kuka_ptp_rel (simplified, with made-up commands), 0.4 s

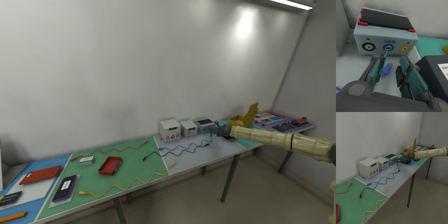R joints 106 69 56 92 41 31 68, 913 -603 65, 82 -14 -56, -17 -99 0, 32. Torso joints 557. Camera 141 -25 639, 90 -18 -40, -20 -98 0

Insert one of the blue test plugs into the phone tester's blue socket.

PTP_REL {A1 -5.47, A2 -2.64, A3 3.79, A4 2.22, A5 -16.03, A6 15.93, A7 22.17}
